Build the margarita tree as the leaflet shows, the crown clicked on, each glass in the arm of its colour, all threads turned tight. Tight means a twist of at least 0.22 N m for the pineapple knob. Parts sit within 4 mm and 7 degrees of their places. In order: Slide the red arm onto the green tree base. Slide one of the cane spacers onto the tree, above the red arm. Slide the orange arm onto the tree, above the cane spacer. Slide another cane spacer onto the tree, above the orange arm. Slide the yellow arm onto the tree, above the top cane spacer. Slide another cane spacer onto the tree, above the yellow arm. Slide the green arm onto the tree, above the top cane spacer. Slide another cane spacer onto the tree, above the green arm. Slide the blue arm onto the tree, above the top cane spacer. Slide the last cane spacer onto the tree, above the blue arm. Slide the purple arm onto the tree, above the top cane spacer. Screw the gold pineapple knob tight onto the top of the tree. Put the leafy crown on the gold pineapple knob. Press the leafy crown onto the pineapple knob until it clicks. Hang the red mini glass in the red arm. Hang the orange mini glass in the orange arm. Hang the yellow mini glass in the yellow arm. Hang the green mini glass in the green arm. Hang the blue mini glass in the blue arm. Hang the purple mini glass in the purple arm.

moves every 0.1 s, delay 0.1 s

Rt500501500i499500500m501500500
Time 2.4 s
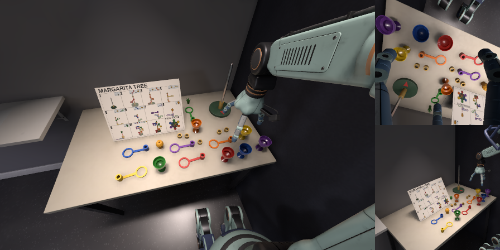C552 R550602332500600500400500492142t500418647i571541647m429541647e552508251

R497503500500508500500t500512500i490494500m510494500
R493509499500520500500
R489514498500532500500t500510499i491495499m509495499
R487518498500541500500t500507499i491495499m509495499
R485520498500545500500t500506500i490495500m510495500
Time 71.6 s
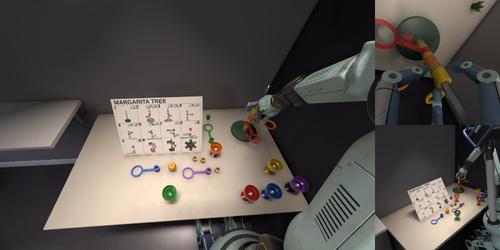C552 R583620365494588547488453587048t500473647i530517647m470517647e560515270

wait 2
R501498491
R501496482
R501494475500501500500
R497496471498502500500
R487502466494507500500
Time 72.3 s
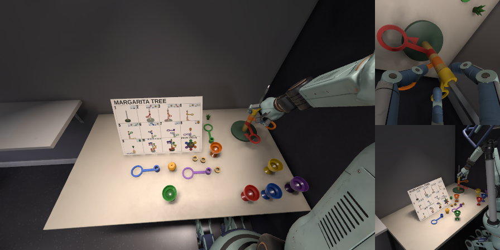C552 R584618356494588547489453587048t500473647i529517647m470517647e558511262

R476509461491513500500
R467514458489516500500
R463517459488516501500
R462519460488516502500
R462519460489516502500
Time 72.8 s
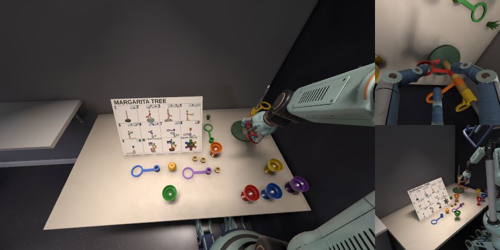C552 R567626332504596529515471595048t500473647i529517647m470517647e552508251

R462520461490516503500
R461521461490516503500
R461523464489515504500
R461525466489515505500
R462528472491515506500
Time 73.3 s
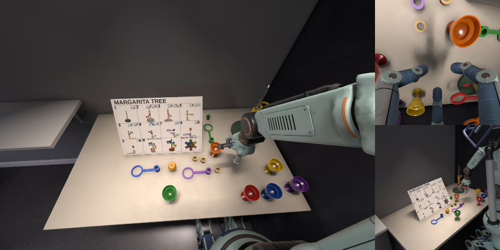C552 R549637313506599511539488591048t500473647i529517647m470517647e551508251

R465529478492514505500
R473525487494510504500
R483518496497505503500
R491510499499503502500
hold
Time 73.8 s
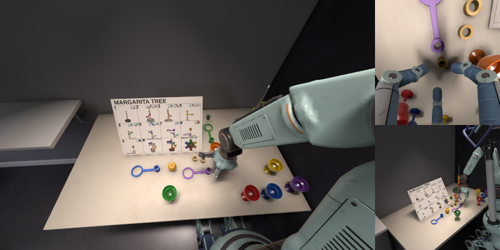C552 R534649304501600500556499583048t500473647i529517647m470517647e548511262

R500501500500500501500
hold
hold
R500507501
R500514501
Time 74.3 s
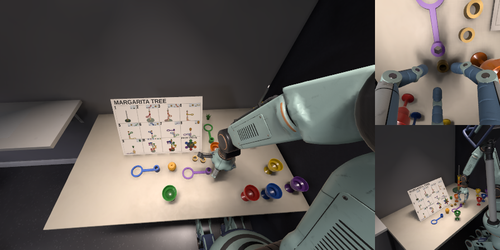C552 R534650304500600500556500583048t500473647i529517647m470517647e547512264

R500519501
R500521500
R500521500
R500517500
R500510500500500500500
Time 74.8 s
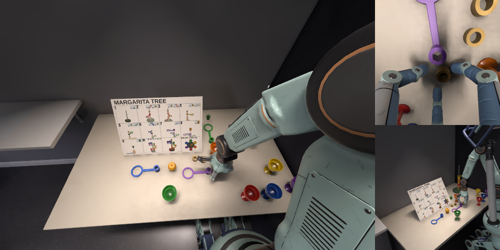C552 R534660304500600500556500583048t500473647i529517647m470517647e545517274

hold
hold
hold
Ri490494500m510494500
hold
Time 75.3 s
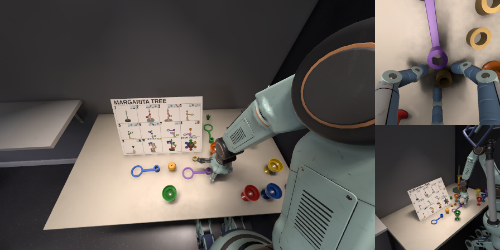C552 R534662304500600500556500583045t500473647i528516647m472516647e544518275

hold
hold
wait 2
Rm502500500
Ri498499499m503500500
Rm504500500
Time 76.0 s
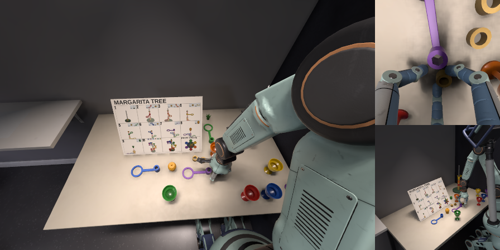C552 R534662304500600500556500583033t500473647i520512647m480511647e544518275

Ri497499499m504500499
Rm504500498
Ri496499499
R500499500m502500498
R500491500
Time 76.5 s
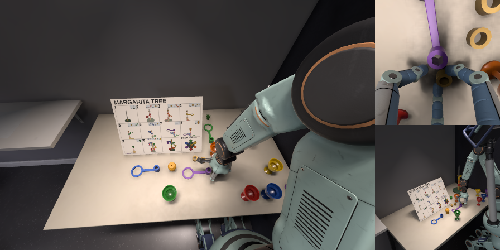C552 R534662304500600500556500583032t500473647i520511647m481511646e545518275

R500481501
R502468503
R505458506500501500500
R511453512
R516450518
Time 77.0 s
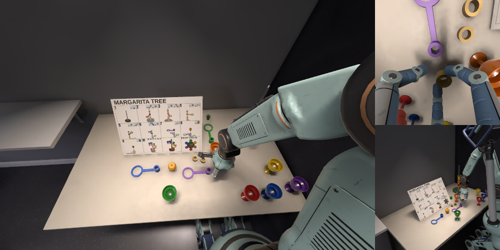C552 R536646306500600500557500582032t500473647i520511647m480512646e549510258

R521451524499501500500
R523453527499502500500
R525453531500502499500
R525455532
R526457532500501499500
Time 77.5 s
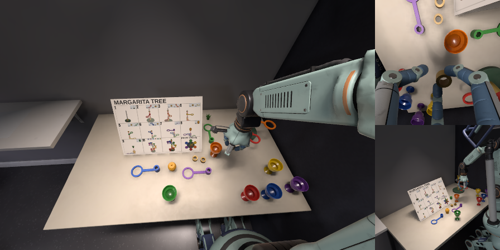C552 R547620320499600500558500581032t500473647i520511647m480512646e552507249

R526458533
R526459534500501500500
R527459535500502500500
R527460535
R528461536500501499500
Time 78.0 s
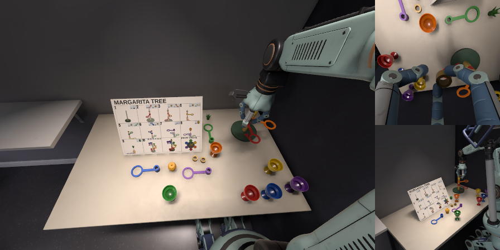C552 R561596338499600500560501580032t500473647i520511647m480512646e553510257

R529462538500501499500
R529466538500501499500
R529471537
R527477535500501500500
R521486528
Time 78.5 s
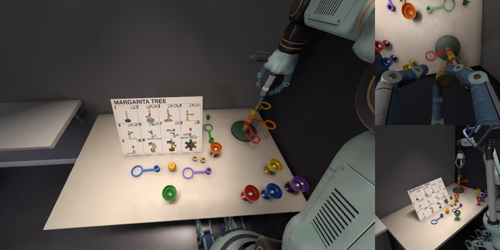C552 R576577358499600500561501579032t500473647i520511647m480512646e559518275

R515493521
R508497511501501499500
hold
hold
hold
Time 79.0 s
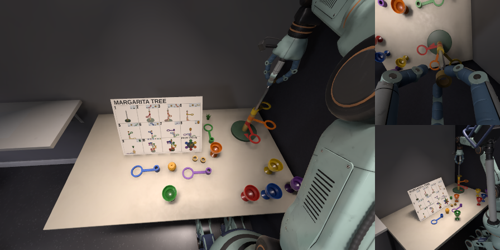C552 R581574365500600500562500578032t500473647i520511647m480512646e561521281

R500506501
R500510502500499500500
R500512501
R501513501
R501514500
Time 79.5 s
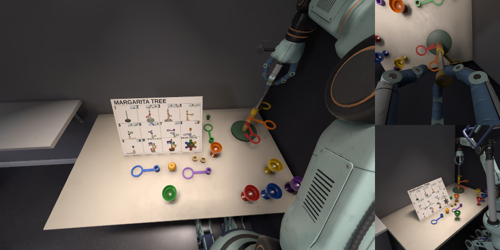C552 R581578366500600500562500579032t500473647i520511647m480512646e561522281

R500516500
R499518499504500497500
R499520499508500493500
R498521498513500489500
R498521498516500487500
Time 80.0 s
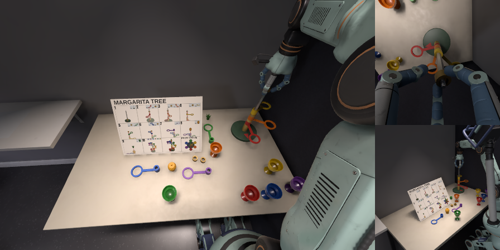C552 R581588366506599508561490578032t500473647i519510647m480511646e558517274

R499521497518500486500
R499522497518500486500
R498526498513500490500
R498532500508500494500i500501500m500500501
R500536500i501502500m500500502
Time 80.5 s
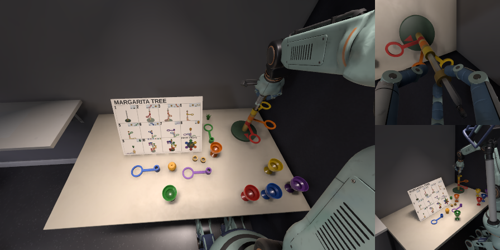C552 R581601365527590535556456570032t500473647i520511647m480512646e554512264

R500535500501500499500i501503500m500499503
R500528500m501499502
R500522500i499500500m501499500
R500512500i499499500m501500499
Rm501500498
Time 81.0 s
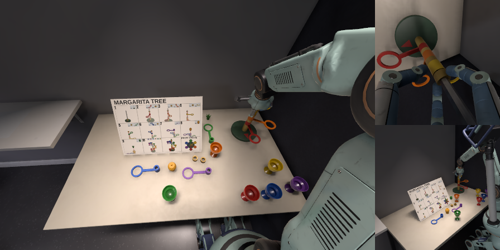C552 R581616365529588537555453569033t500473647i521513647m480511648e554514269

Ri499498500m501501497
Ri498497499m501501496
Ri508504500m492505499
Ri513508499m486508500
Ri513509500m485508502
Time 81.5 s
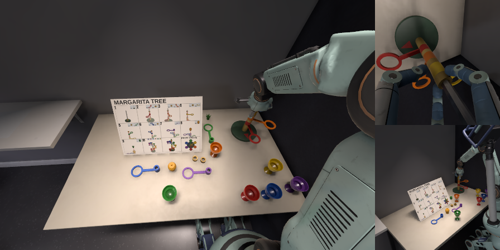C552 R581616365529588537555453569038t500473647i524513647m477514645e554514269

Ri505504500m495503501
Ri499500500m501499501
Ri497498500m504498500
hold
hold
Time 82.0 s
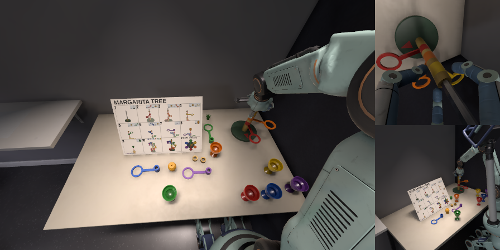C552 R581616365529588537555453569048t500473647i530518646m470517647e554514269

hold
hold
R495498494
R490496487
R486495483500498500500
R484497483499494501500
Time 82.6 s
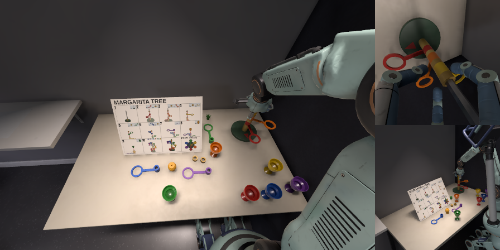C552 R578615361528588537554453570047t500473647i529517646m470517647e553512265

R480505485495483503500
R476513488492470504500
R476517491490463504500
R475520494490460503500
R474522496490459501500
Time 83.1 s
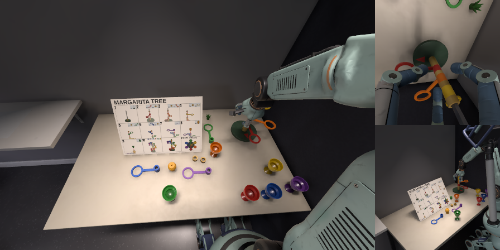C552 R565622354504594533511467594047t500473647i529517646m470517647e554512264

R474522497490459500500
R472523497489459499500
R472524497490459497500
R471525496491458495500
R471525496492459494500
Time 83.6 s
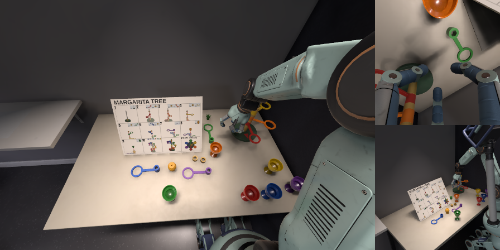C552 R548636351492599510434487574047t500473647i529517646m470517647e553518276

R471525496493461493500
R471525495494464493500
R476520494496474495500
R484514495498484497500
R492507497500493498500
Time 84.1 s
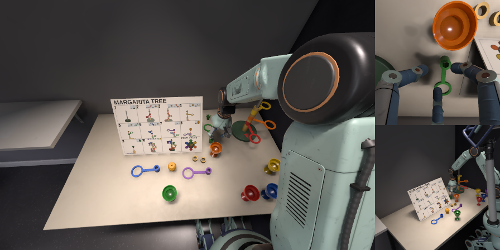C552 R536646348499600500406499535047t500473647i529517646m470517647e546524285

hold
R500500500500500500500
hold
R501501500
R500507500
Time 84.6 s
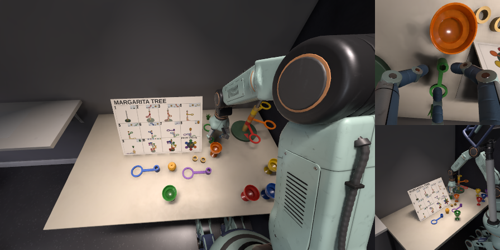C552 R536647348500600500406500534047t500473647i529517646m470517647e546525286

R500514500
R500519500500500501500
R501520499
R501520499
R500517500
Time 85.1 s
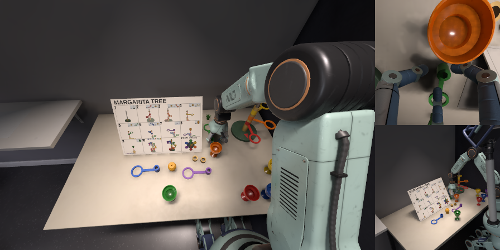C552 R536656348499600500406499534047t500473647i529517646m470517647e545529291

R500510500
R500503500
hold
hold
Ri491495500m508495500
Ri487492500m513492500
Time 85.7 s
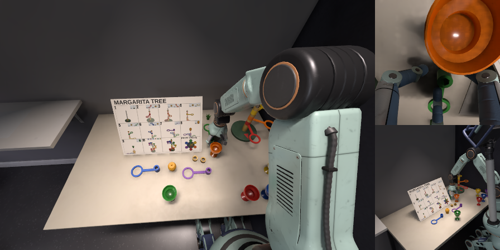C552 R536659348499600500406499534045t500473647i528516647m472516647e545530292

hold
hold
Ri496498500m505498500
Ri494498499m508497499
Ri491498498m510497497
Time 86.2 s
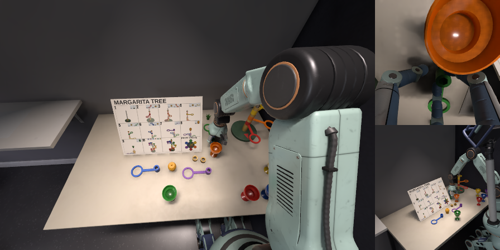C552 R536659348499600500406499534029t500473647i519509648m482509648e545530292

Ri489498497m512497496
Ri487499495m513498494
Ri485500494m514499493
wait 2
R500491500
R500481501
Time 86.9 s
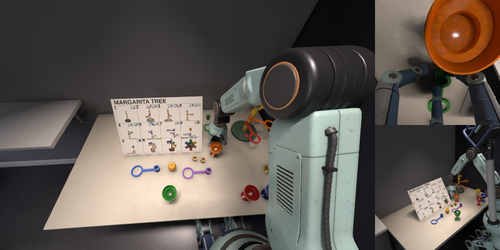C552 R536659348499600500406499534029t500473647i518509647m481509647e545529291

R502469502
R505461503
R510452506500501500500
R516448509
R521447510
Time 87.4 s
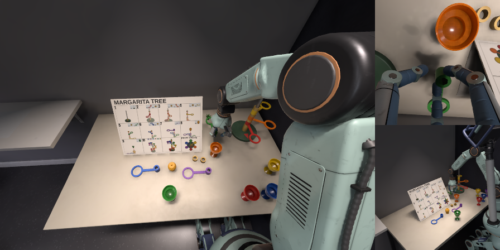C552 R539638350499600500406499534029t500473647i518509647m481510647e548521281

R524447511
R526447511
R527448509500501499500
R528448509
R529449509
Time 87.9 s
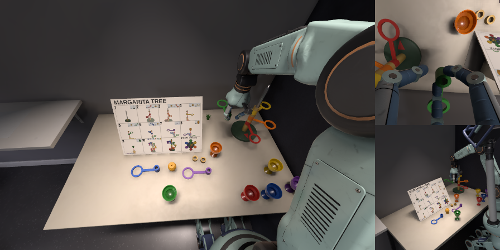C552 R552609356499600500406499535029t500473647i518510647m481510647e553516273

R530450509
R532451509
R534453511
R537456512499501500500
R538463513
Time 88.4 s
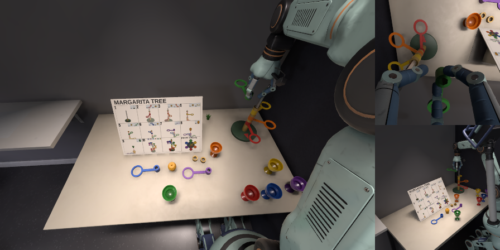C552 R570582361499600500406499535029t500473647i518510647m481510647e558518276

R538472514500501499500
R531483512
R522493509
R512498505
hold
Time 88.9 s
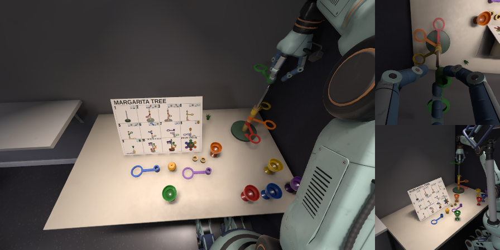C552 R586571367500600500407500536029t500473647i518510647m481510647e564524284

hold
hold
R499505499500498500500
R498510498500497500500
R499513499
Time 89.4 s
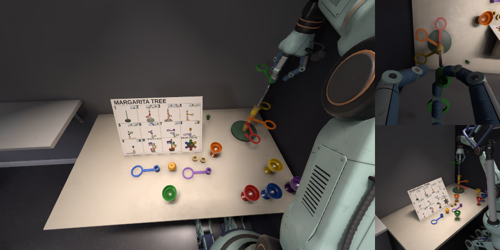C552 R586573367500600500406500535029t500473647i518510647m481510647e563524284

R500513500
R500515500
R500518500501500502500
R502520500504500509500
R503521499506500515500
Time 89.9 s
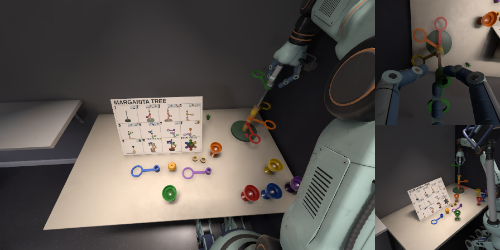C552 R586581367497600501406497534029t500473647i518509647m481509647e564523282

R503522499507500519500
R502523499508500521500
R502525499509500522500
R502527499508500519500
R502531500505500511500
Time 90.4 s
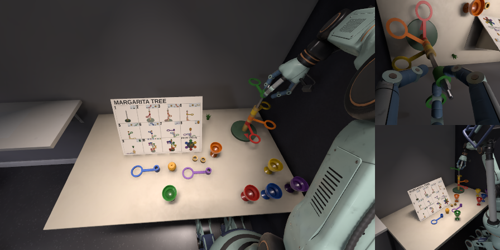C552 R586594367462591514414459531029t500473647i518509647m481509646e571524282

R500535500501500504500
R499530500500500501500
R500523500
R500512500
hold
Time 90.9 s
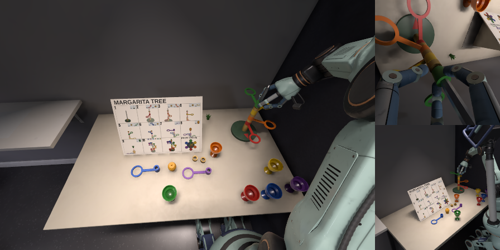C552 R586608367455588516417452530029t500473647i518510647m481509646e574526285

hold
hold
Ri512507500m488507500
Ri510506498m490506498
Ri510505497m490505497
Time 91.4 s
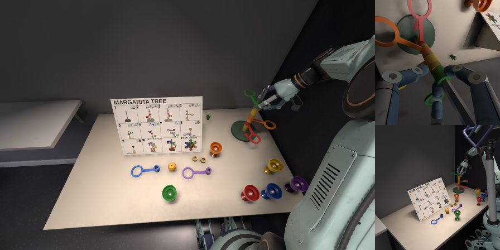C552 R586609367455588516417453530039t500473647i524514646m476513646e574526285

Ri509505500m491505500
Ri504503502m496503502
Ri501501502m499502502
Rm502500501
hold
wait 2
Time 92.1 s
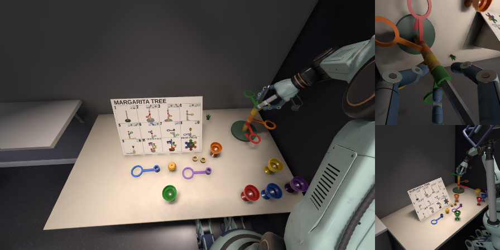C552 R586609367455588516417453530048t500473647i530517647m470517646e574526285

R500491500
R500481500
R500473499
R500469500
R500465500
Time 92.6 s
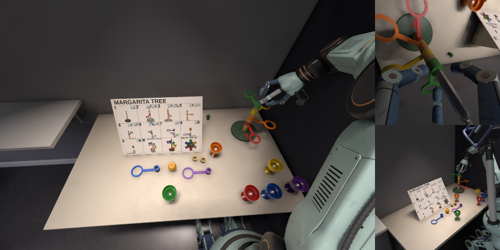C552 R586598367456588516417453530047t500473647i530517647m470517646e573524282

R499463499500500499500
R496463497499500498500
R491464495498500496500
R484470490497501493500
R476478484496501491500
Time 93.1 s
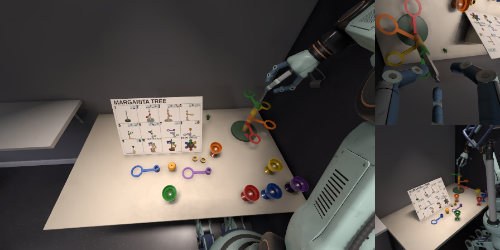C552 R581578363463592514414461532047t500473647i530517647m470517646e568520277

R467493476496501491500
R460508471496501491500
R458521470497501492500
R458530470497501494500
R460535471497501495500
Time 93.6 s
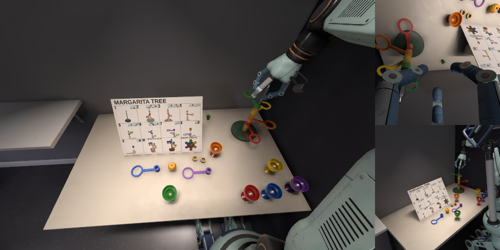C552 R563585349476597510410475535047t500473647i530517647m470517646e555511260

R461537472497501495500
R462539473498501495500
R463540474498501495500
R464542475497501495500
R465543476497501495500
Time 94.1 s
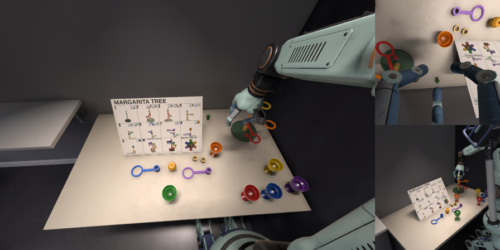C552 R543607334487599506409485538047t500473647i530517647m470517646e552508252

R466545477497500495500
R467546478497500495500
R470548480498501496500
R474550481498501496500
R480549485498501496500
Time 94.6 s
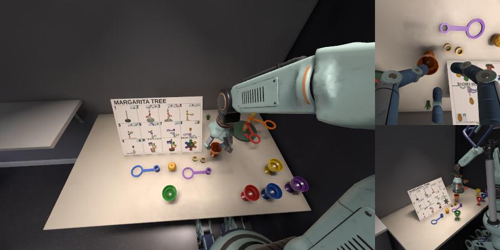C552 R527633322497600501408496540047t500473647i530517647m470517646e548511260

R486545489
R492535493499500499500
R496524496499500499500
R498512499
hold
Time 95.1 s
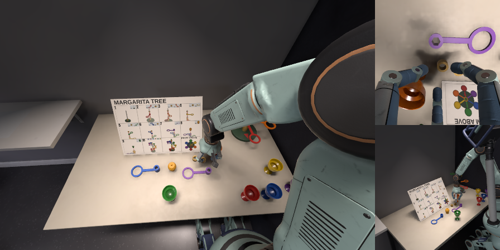C552 R522649318500600499409500540047t500473647i530517647m470517646e543516272

R500500500
hold
R500501500
R501507500
R501514500501500500500
R500519500
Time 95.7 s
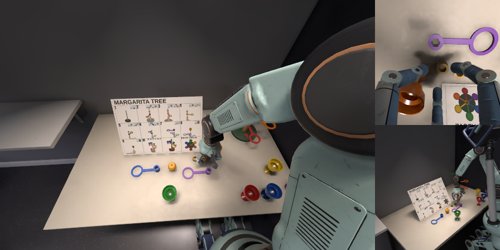C552 R522653318500600500409500541047t500473647i530517647m470517646e542518274

R500521500
R500520500
R500517500
R500510500
hold
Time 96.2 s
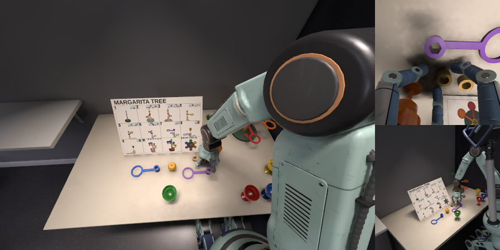C552 R522662318500600500409500540047t500473647i530517647m470517646e539522281

hold
hold
hold
Ri490494500m510495500
hold
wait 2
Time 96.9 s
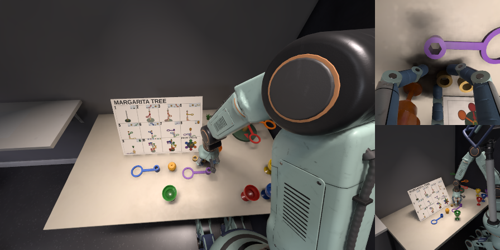C552 R522662318500600500409500540034t500473647i521512647m479512646e539522281

hold
Rm501499500
Ri499500499
Ri498500499m502498500
Ri498501499
Rm503499500
